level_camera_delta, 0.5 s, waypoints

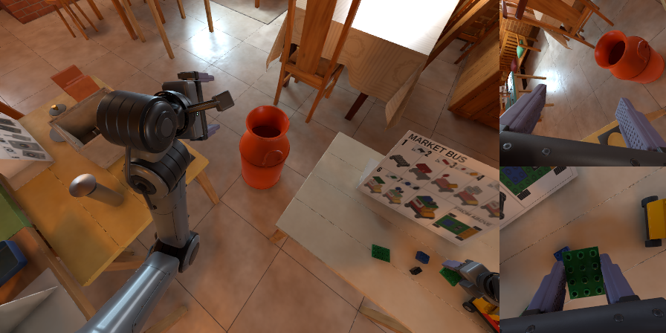R 664 689 -39, 28 94 18, 54 0 -84, 47. L -91 318 314, 23 61 76, 5 77 -64, 94. Base. Camera 799, 0 90 44, 100 0 0

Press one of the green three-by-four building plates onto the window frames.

R587477424500504500490 L500500500 B500500500
